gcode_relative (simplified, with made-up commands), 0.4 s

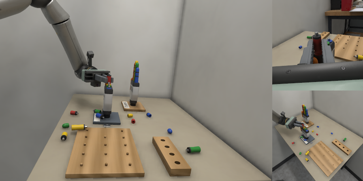R 600 117 149, 51 -86 -1, -86 -51 0, 16. Base. Camera 577 -678 281, 17 96 -20, 98 -15 10

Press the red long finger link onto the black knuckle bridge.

G91 G1 X0.0 Y0.0 Z0.0 A0.0 B0.0 C0.0 S30.9
